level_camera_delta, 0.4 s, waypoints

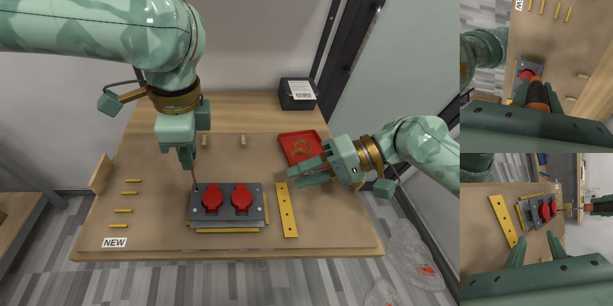R 144 381 251, -82 57 -1, -57 -82 -2, 42. L -75 299 246, -1 100 1, -3 -1 100, 29. Base. Head 0 50. Camera 500, 0 77 64, 100 0 0

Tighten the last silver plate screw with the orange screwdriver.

R500500500 L500503500499614500471 B500500500
